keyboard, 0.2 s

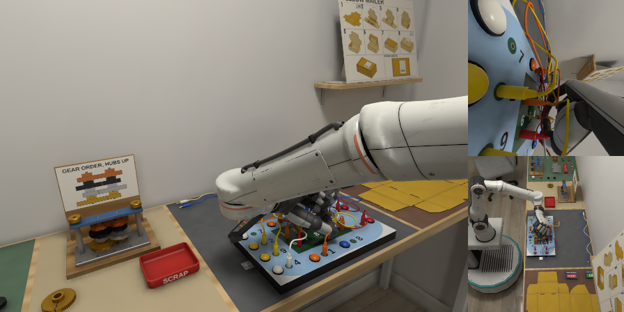R 233 374 586, 82 57 -9, 21 -14 97, 0, tips 23 55 154, 32 78 158, 9 64 90, -14 61 80, -31 59 72. Base. Camera 419, -1 31 95, 100 3 0

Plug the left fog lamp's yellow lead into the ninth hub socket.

> a1 thumb 0 2 -1 index 0 -3 -2 ring 1 0 -1
